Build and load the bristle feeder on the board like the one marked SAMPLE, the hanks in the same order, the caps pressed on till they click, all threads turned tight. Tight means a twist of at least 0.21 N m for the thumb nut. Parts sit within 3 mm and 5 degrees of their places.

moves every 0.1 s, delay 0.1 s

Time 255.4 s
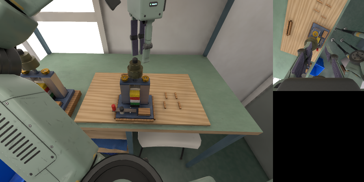C546 R508542322500600501539500408047e437523286 E483547

R532507485e514500518
R533505493e519501523
R533502498e524501527
R533498498e525501526
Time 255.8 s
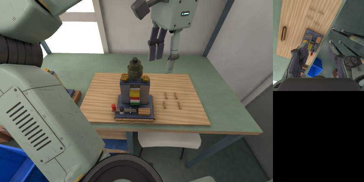C546 R523543318500600500539500408061e445523295 E483547

R528498498e523501521
R520499499e517501515
R510500500e508501508
hold
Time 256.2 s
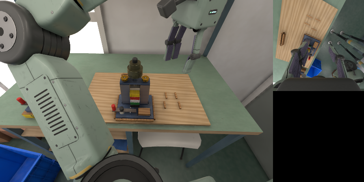C546 R532543317500600500539500408061e453523302 E483547

hold
hold
hold
hold
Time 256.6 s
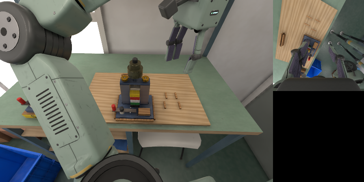C546 R532543317500600500539500408061e453523302 E483547

hold
hold
hold
hold
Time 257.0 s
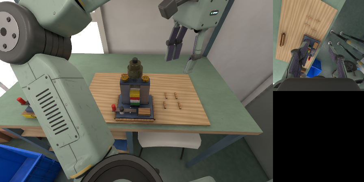C546 R532543317500600500539500408061e453523302 E483547

hold
hold
hold
hold
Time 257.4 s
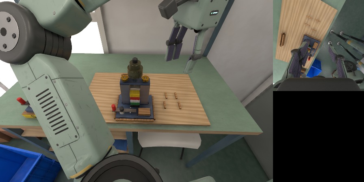C546 R532543317500600500539500408061e453523302 E483547

done
